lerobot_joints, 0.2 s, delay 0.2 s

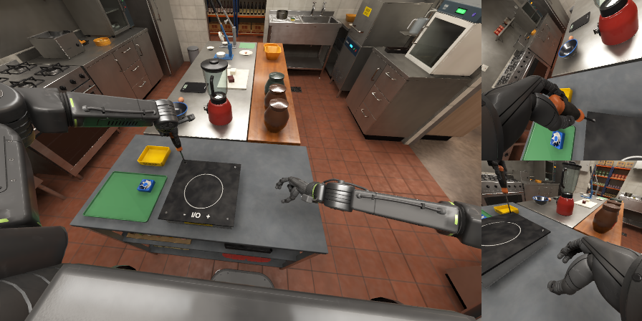R joints 68 63 -106 122 27 -24 88, 418 -116 173, -13 51 -85, 97 25 1, 44, tips 12 11 104, 20 67 105, 5 68 105, -8 34 55, -18 33 50. L joints 109 47 -132 97 60 -63 102, 580 324 256, -2 -1 -100, -75 -66 2, 26, tips 14 -18 105, 20 -57 106, 6 -57 105, -9 -36 47, -18 -35 43. Torso joints 917. Base. Head 6 52. Camera 130 7 720, 62 6 -78, 10 -99 0
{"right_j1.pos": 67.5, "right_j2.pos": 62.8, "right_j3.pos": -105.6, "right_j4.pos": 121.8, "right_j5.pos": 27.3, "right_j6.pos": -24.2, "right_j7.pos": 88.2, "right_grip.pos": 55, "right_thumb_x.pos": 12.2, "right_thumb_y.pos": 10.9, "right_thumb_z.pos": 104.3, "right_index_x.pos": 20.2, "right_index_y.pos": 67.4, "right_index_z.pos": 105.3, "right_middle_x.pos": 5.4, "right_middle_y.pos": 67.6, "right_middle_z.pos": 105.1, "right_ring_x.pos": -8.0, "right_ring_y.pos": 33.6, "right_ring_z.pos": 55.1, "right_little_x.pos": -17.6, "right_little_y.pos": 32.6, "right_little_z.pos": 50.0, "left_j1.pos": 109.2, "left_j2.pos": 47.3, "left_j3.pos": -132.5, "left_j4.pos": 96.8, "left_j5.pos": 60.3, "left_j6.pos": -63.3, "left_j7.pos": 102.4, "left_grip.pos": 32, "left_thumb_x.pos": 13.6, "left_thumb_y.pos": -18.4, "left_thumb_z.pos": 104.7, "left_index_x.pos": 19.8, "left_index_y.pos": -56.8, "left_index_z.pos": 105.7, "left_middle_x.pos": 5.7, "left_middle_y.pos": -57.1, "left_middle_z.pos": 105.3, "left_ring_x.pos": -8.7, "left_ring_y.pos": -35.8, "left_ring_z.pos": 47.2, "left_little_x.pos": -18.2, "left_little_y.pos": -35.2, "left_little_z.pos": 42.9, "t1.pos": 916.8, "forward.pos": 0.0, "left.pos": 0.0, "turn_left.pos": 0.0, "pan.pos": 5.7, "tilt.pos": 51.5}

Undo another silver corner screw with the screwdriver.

{"right_j1.pos": 67.6, "right_j2.pos": 62.7, "right_j3.pos": -105.6, "right_j4.pos": 121.6, "right_j5.pos": 27.3, "right_j6.pos": -24.1, "right_j7.pos": 88.2, "right_grip.pos": 55, "right_thumb_x.pos": 12.0, "right_thumb_y.pos": 10.8, "right_thumb_z.pos": 104.2, "right_index_x.pos": 20.2, "right_index_y.pos": 67.6, "right_index_z.pos": 105.3, "right_middle_x.pos": 4.9, "right_middle_y.pos": 67.3, "right_middle_z.pos": 105.0, "right_ring_x.pos": -8.0, "right_ring_y.pos": 33.7, "right_ring_z.pos": 54.9, "right_little_x.pos": -17.9, "right_little_y.pos": 33.1, "right_little_z.pos": 49.5, "left_j1.pos": 102.9, "left_j2.pos": 62.0, "left_j3.pos": -122.1, "left_j4.pos": 93.0, "left_j5.pos": 82.3, "left_j6.pos": -33.9, "left_j7.pos": 20.8, "left_grip.pos": 13, "left_thumb_x.pos": 14.9, "left_thumb_y.pos": -39.3, "left_thumb_z.pos": 98.8, "left_index_x.pos": 18.7, "left_index_y.pos": -46.4, "left_index_z.pos": 103.1, "left_middle_x.pos": 4.9, "left_middle_y.pos": -47.2, "left_middle_z.pos": 101.3, "left_ring_x.pos": -8.9, "left_ring_y.pos": -35.1, "left_ring_z.pos": 47.0, "left_little_x.pos": -17.9, "left_little_y.pos": -35.3, "left_little_z.pos": 42.8, "t1.pos": 916.9, "forward.pos": -0.1, "left.pos": 0.3, "turn_left.pos": 0.0, "pan.pos": 5.7, "tilt.pos": 51.5}
